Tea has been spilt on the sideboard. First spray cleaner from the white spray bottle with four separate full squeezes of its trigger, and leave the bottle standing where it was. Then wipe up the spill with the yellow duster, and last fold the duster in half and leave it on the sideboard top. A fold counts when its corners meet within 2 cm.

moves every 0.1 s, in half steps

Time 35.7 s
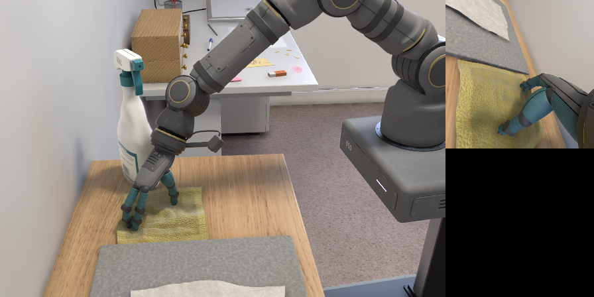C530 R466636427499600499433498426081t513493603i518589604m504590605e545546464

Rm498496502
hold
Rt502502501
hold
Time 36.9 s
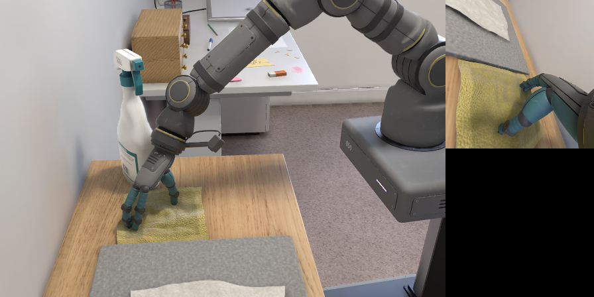C530 R466636427498600499433498426081t513493603i518589604m503590605e545546464

Rt501502501
hold
hold
Rt501501500
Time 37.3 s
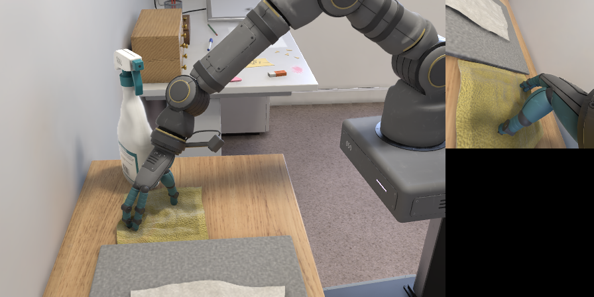C530 R466636427499600499433498426081t513493603i518589604m503590605e545546464

hold
hold
hold
hold
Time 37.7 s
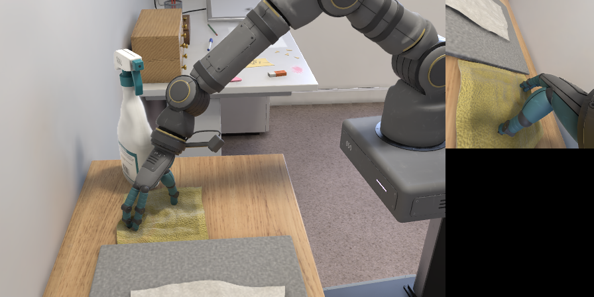C530 R466636427498600499433498426081t513493603i518589604m503590605e545546464

hold
hold
hold
hold
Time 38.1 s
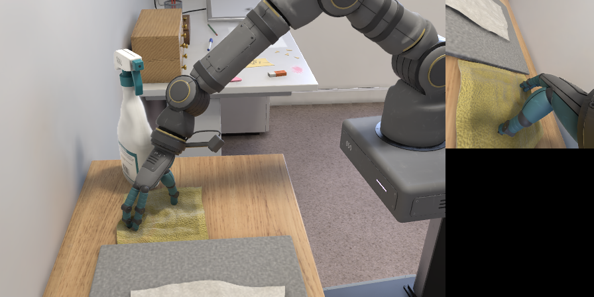C530 R466636427498600499433498426081t513493603i518589604m503590605e545546464

hold
hold
hold
R501510504m500496501
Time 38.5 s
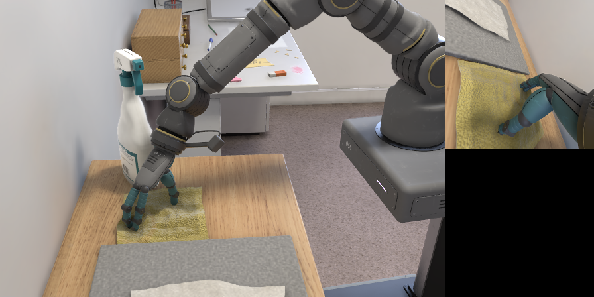C530 R466636427498600499433498426081t513493603i518589604m503590605e545546464

R508512504
R517512505
R525512504
R532512506t502501501
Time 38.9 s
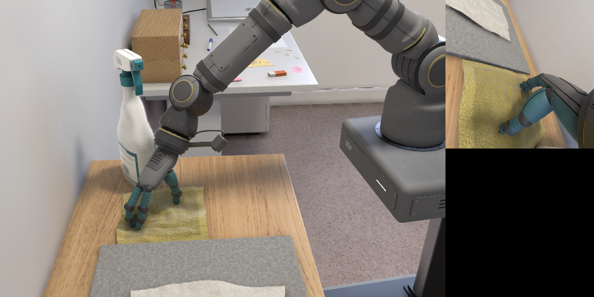C530 R467636428498600499433498426081t512494603i518589604m503591605e546545464

R534512505
R538512505
R546512505t504500500
R553512506
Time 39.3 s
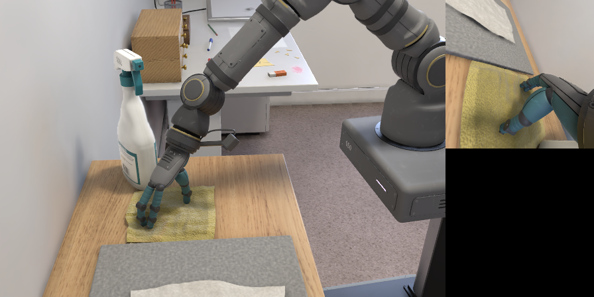C530 R473636428498600499433498426081t512495604i518589604m502591605e548542466

R561512506m502494500
R567512508t505499500
R570510511499500498500
R568510518m501496501
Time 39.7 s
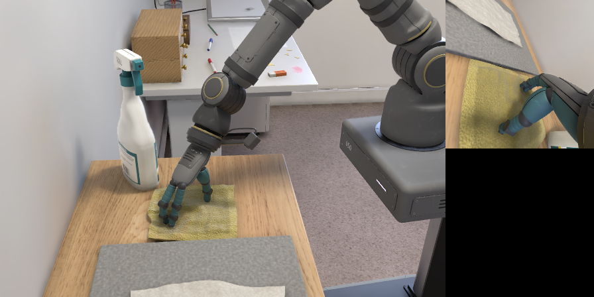C530 R483636430498600499433498426081t513494603i518589604m503588605e552537470

R563510535499502498500
R557510552t504500500
R550510567
R542510576m501496501
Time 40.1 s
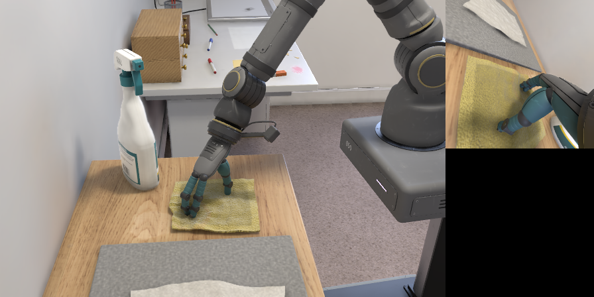C530 R492636437499600499432498427081t516495603i518589604m504589605e557533476

R537510580
R534510583t499500500
R532510584t498500500m499496502
R532510584t497500500
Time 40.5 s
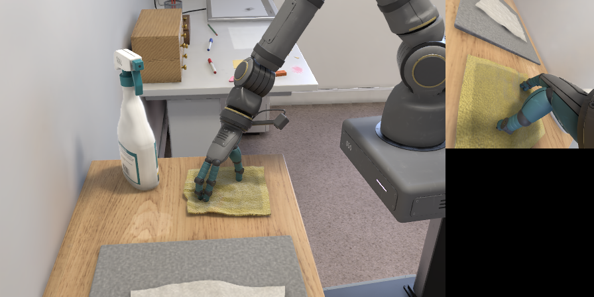C530 R497636449499600499432498427081t518496603i518589604m505591605e561530482

R532508584t496499500
R532508584t495499500m498493501
R532510582
R530510577t496499500m498493501
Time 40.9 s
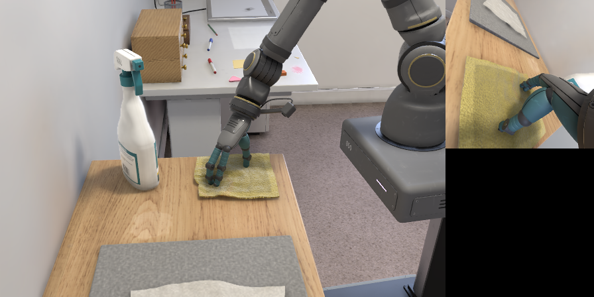C530 R501636460499600499432498427081t514496603i518589604m504591605e565528485

R524508561
R518508545
R510508528m499493501
hold
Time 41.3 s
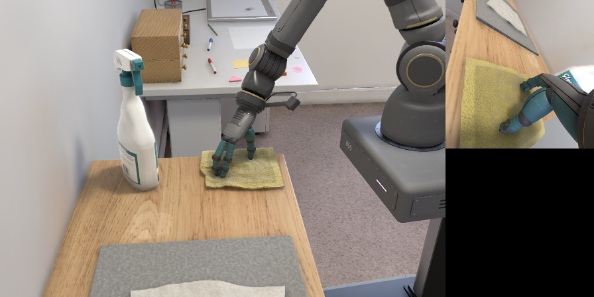C530 R504636467499600499432498427081t512496604i518589604m503590605e567527487

hold
Rt500499499m500494501
hold
Rt500499500
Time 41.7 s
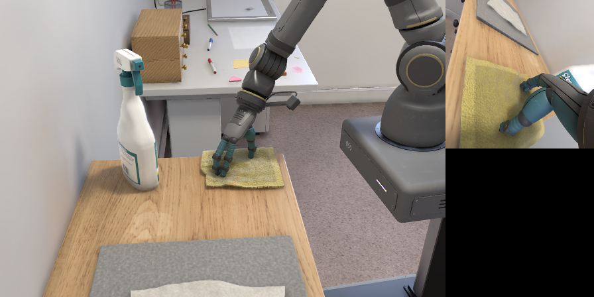C530 R504636468499600499432498427081t513495603i518589604m503589605e568527487

Rt500499500
hold
Rt501499500
Rm500495501
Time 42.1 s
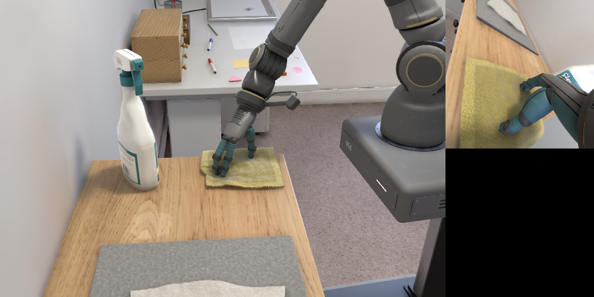C530 R504636468499600499432498427081t513495603i518589604m503589605e568527487

hold
hold
hold
hold
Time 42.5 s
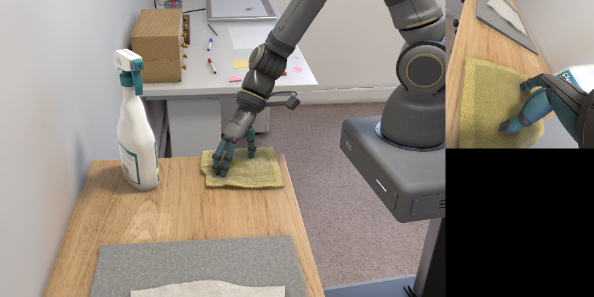C530 R504636468499600499432498427081t513495603i518589604m503589605e568527487

Rt501499500
hold
hold
Rt502499500
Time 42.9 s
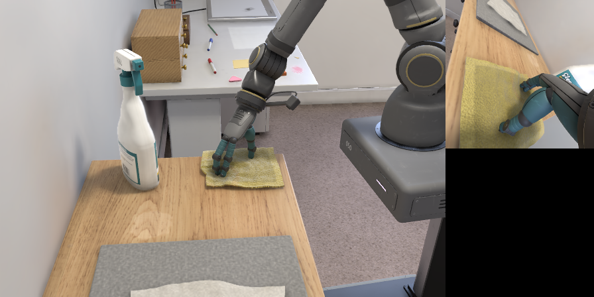C530 R504636468499600499432498427081t513495603i518589604m503589605e568527487

hold
hold
hold
hold
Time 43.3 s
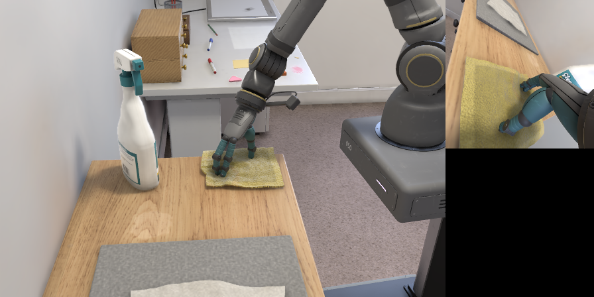C530 R504636468499600499432498427081t513495603i518589604m504589605e568527487

hold
hold
hold
hold
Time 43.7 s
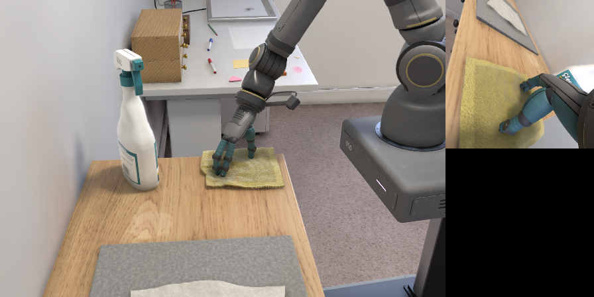C530 R504636468499600499432498427081t513495603i518589604m504589605e568527487

Rm500496501
Rt502499500
hold
hold
